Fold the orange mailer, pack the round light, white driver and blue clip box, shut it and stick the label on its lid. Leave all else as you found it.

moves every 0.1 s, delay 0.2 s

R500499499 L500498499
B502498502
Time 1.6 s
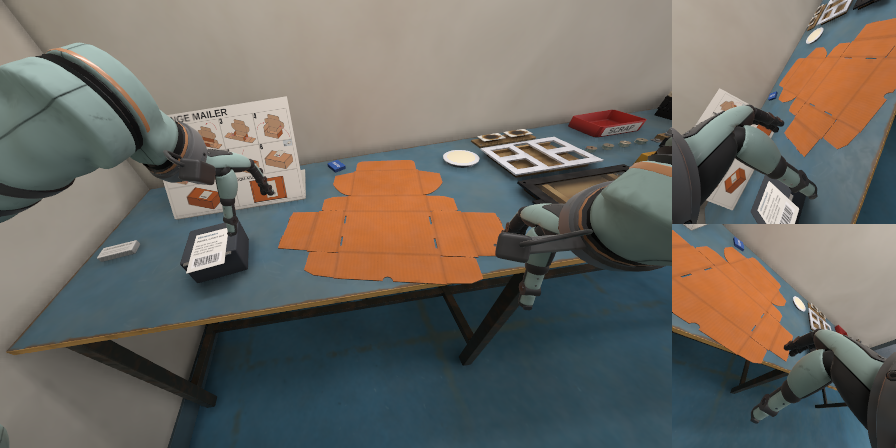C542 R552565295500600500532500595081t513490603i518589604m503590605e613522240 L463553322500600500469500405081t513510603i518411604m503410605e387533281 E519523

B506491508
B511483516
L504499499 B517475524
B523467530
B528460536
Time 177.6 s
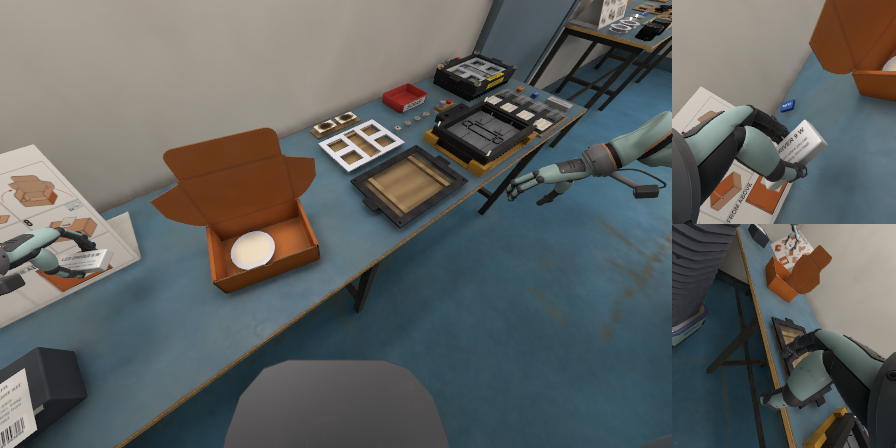C556 R615605338491600502402491519054t513506604i518573605m503572605e625539270 L386600299509599508507507401035t512490605i518443605m503443605e370551201 E500546

L540493505505517493500
L543495508505517493500
L546497510505517493500
L546497510506516493500
L546497511506516493500
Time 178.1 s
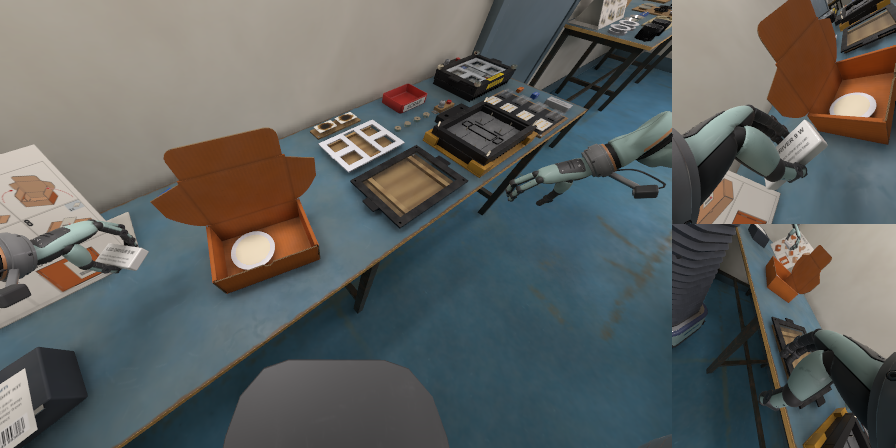C556 R615605338491600501402491519054t513506604i518573605m503572605e625539270 L411598303525596509473516405035t512490605i518443605m503443605e369552208 E500546

L547498512505517494500
L546501513505517496500
L543504514503515501500
Re499501502 L538507514501512506500e502503550
L537509515501512509500e506532547
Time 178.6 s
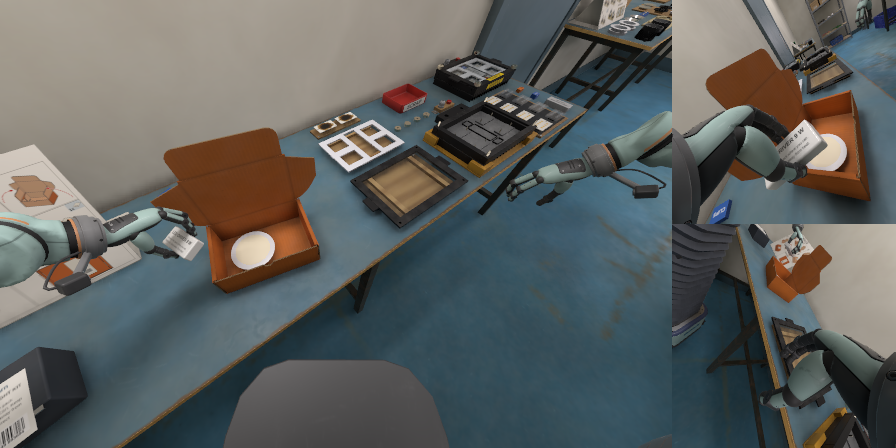C556 R615605338491600502402491519054t513506604i518573605m503572605e625539270 L434598309535593509450526418035t512490605i518443605m503443605e367549230 E500546

L543511517501513510500e514548554
L546512519501514511500
L547512519502515512500
L548512518502515512500
L548512518501515511500
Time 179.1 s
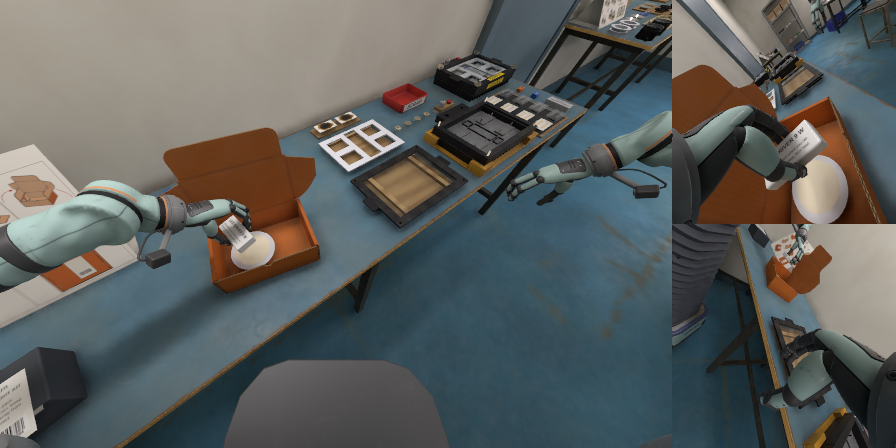C556 R615605338492600502402491519054t513506604i518573605m503572605e625538270 L457605318518598503427515434035t512490605i518443605m503443605e377569259 E500546

L536508514501511508500
L516502505501505504500
L502499500
hold
hold
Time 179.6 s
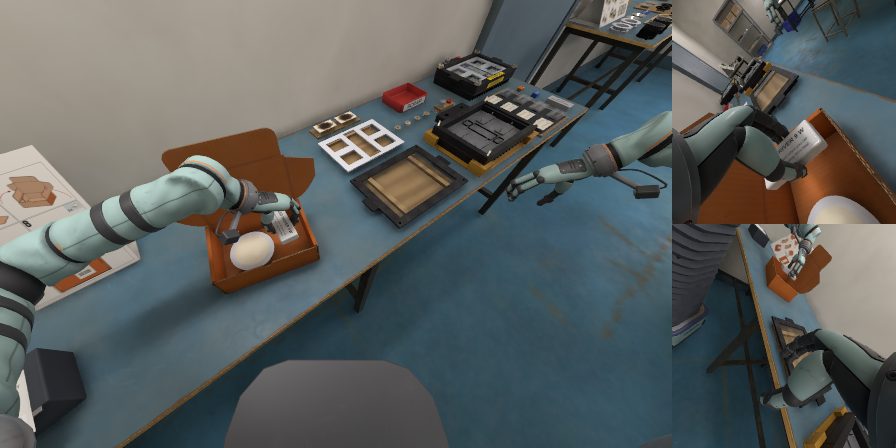C556 R615605338491600501402491519054t513506604i518573605m503572605e625538269 L474611325503600502414504449035t512490605i518443605m503443605e389575276 E500546

hold
hold
L498499500
hold
hold
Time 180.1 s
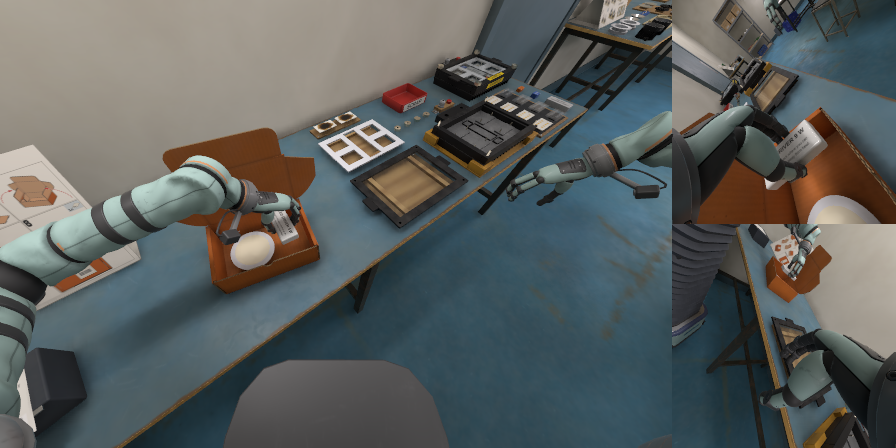C556 R615605338491600501402491519054t513506604i518573605m503572605e625538269 L474611325504600502414504449035t512490605i518443605m503443605e389575276 E500546

hold
hold
L497512500
L494526502500501500500
L494531502
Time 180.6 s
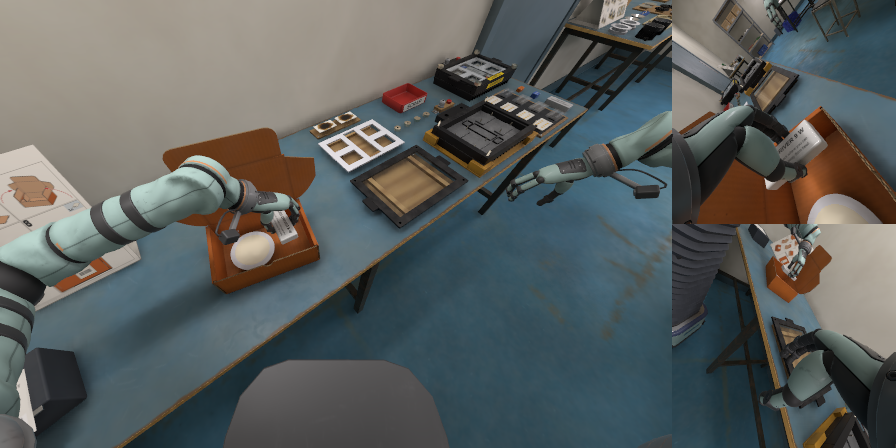C556 R615605338491600502402491519054t513506604i518573605m503572605e625538269 L473613326504600502414504449035t512490605i518443605m503443605e389576275 E500546

L496531501
L498531500
L499530499
L499520499
L500509499
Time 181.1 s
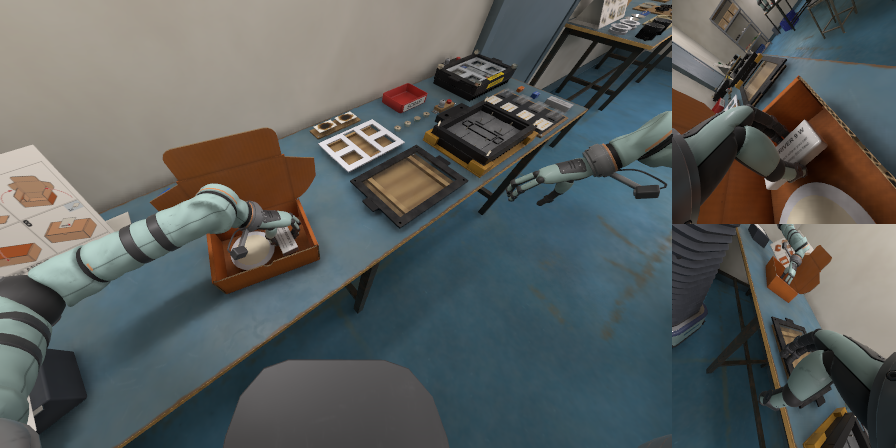C556 R615605338491600501402491519054t513506604i518573605m503572605e625538269 L471631327504600502414504450035t512490605i518443605m503443605e391586270 E500546

L500505499
L499505499
hold
hold
hold
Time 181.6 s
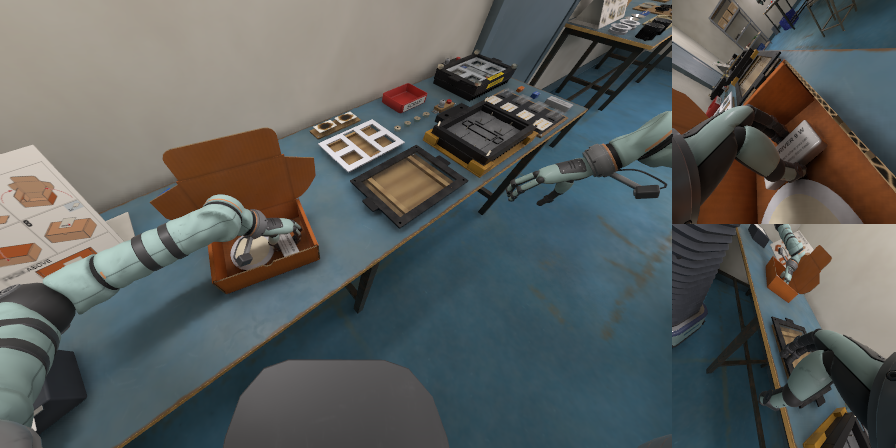C556 R615605338491600502402491519054t513506604i518573605m503572605e625538270 L471635327504600502414504450035t512490605i518443605m503443605e392588270 E500546

Lt501489499i499506499m501504499
Lt500499500i500501500m500501500
Lt500501500i500499500m500499500
Lt500501500i500498500m500498500
Lt500502500i500498500m500497500
Lt500503500i500497500m500497500
Lt500505500i500491500m500491500
Lt501504500
hold
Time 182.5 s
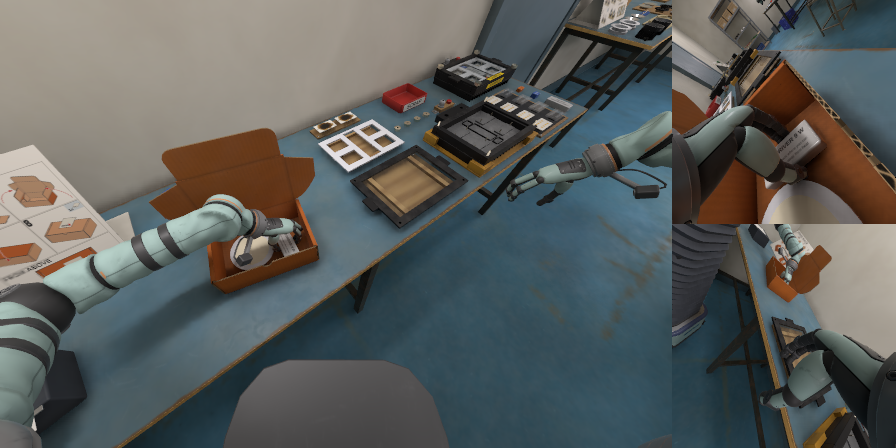C556 R615605338491600501402491519054t513506604i518573605m503572605e625538270 L471635327504600502414504450043t512493605i518438606m504437606e392588270 E500546

L499500498t501502500
hold
Lt500498500
L499495499t500496500i500501500m500500499e501502500
L499484499t500490499i500506499m500502499
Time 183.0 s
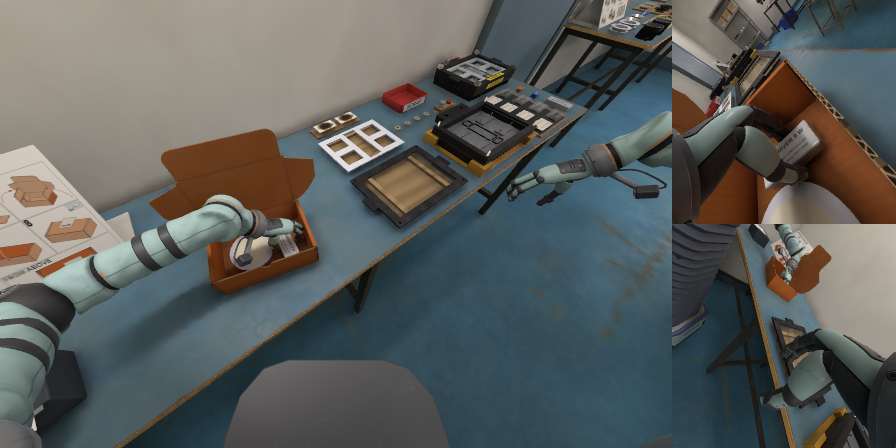C556 R615605338491600502402491519054t513506604i518573605m503572605e625538270 L471635327503600502414504450049t513494605i518432606m504432606e392588270 E500546

L500469498t500484499i500510499m500505499
L501456497t500499500i500498500m500499500
L500449495t500509500i500489500m500492500
L497448494t500514500i500486500m500490500
L491450495501500501500m500493500
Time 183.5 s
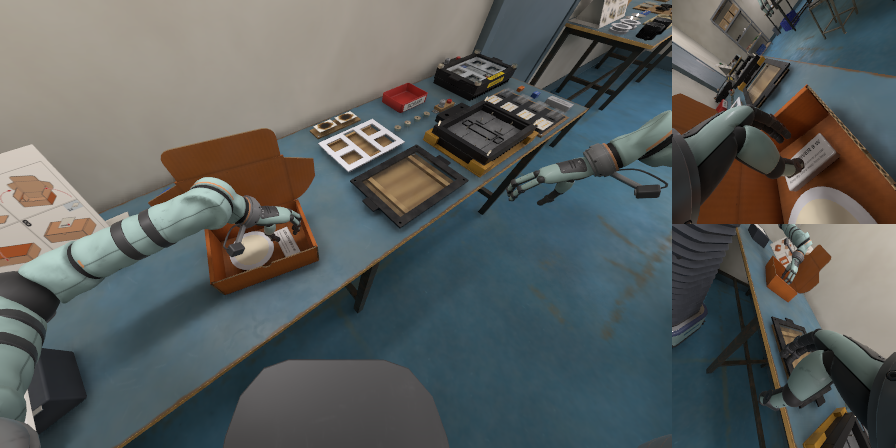C556 R615605338491600502402491519054t513506604i518573605m503572605e625538269 L472617325504600503414504450042t513487604i518433605m504432605e389579273 E500546

L483453497502500502500
L477453500502499502500
L475453501502499502500
L474453502502500502500
L475454502502500502500
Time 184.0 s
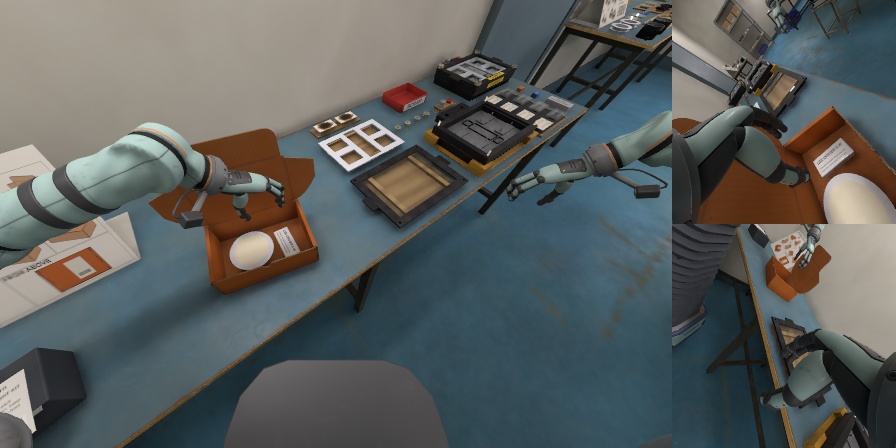C556 R615605338491600501402491519054t513506604i518573605m503572605e625538269 L462591325500600506414504449059t513496604i518425605m504425605e381559272 E500546

L475454502502499502500e493474491
L475453502502499502500e495477492
L474454502502499503500
L474454501502499503500
L473460504502498503500
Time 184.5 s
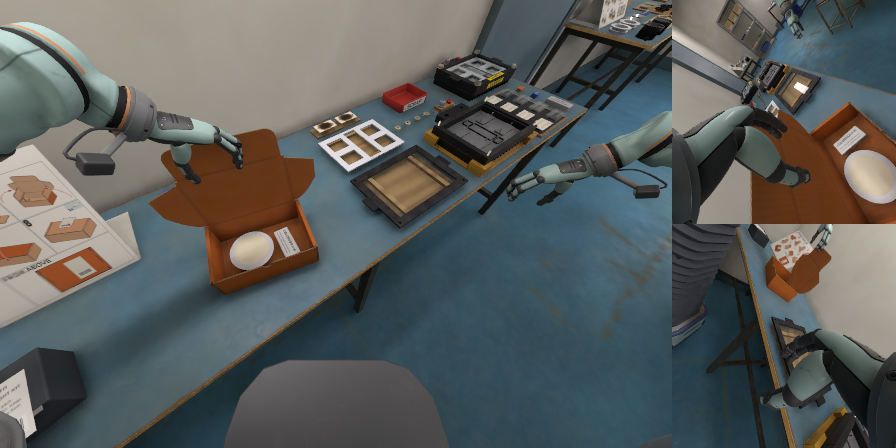C556 R615605338491600501402491519054t513506604i518573605m503572605e625538269 L448566327496599511415502448059t513497604i518425605m504425605e377544266 E500546

L472472509503497503500
L469489516503495504500
L466506523503492505500
L464517528503490505500
L463521529503490505500
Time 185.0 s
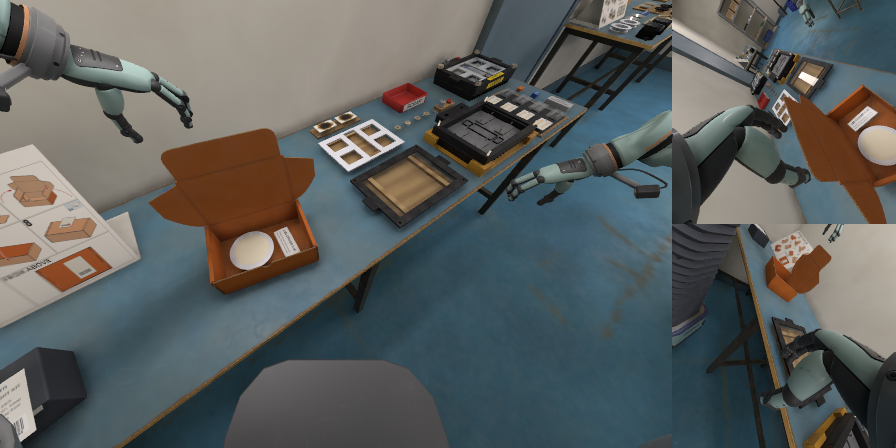C556 R615605338491600502402491519054t513506604i518573605m503572605e625538270 L432555334489598515419499441059t513497604i518425605m504425605e375538262 E500546

L464522529504490505500
L464521529504490506500
L465524526504490505500
L467529522504492505500
L469535518505494505500
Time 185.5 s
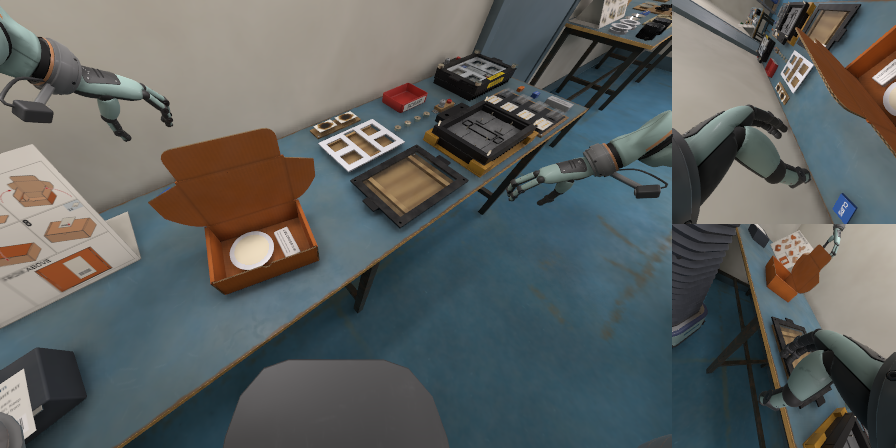C556 R615605338491600502402491519054t513506604i518573605m503572605e625538269 L410569352476596517433497426059t513497604i518425605m504425605e376544264 E500546

L473540514505495504500
L474543512505495503500
L474543511506496503500
L474544510506496504500
L475544510505496504500
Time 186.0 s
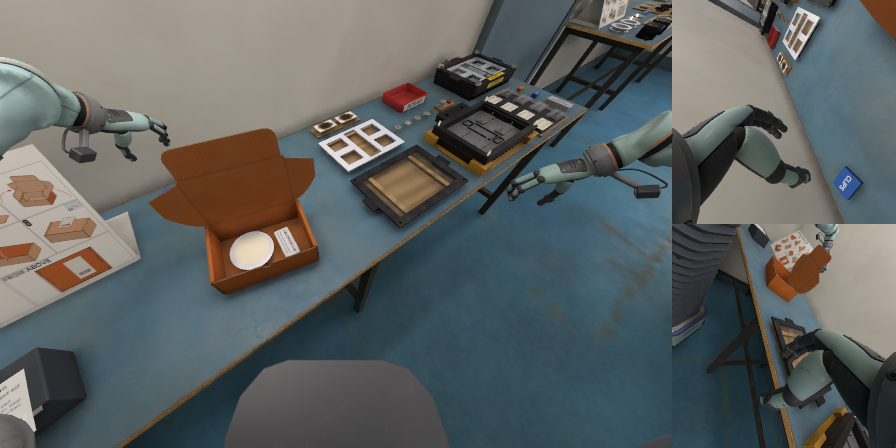C556 R615605338491600502402491519054t513506604i518573605m503572605e625538269 L396589360470593522439499421059t513497604i518425605m504425605e375555262 E500546

L475544511505496503500
L474544511505496503500
L474544511505496503500
L475543511506496504500
L481533507505497503500
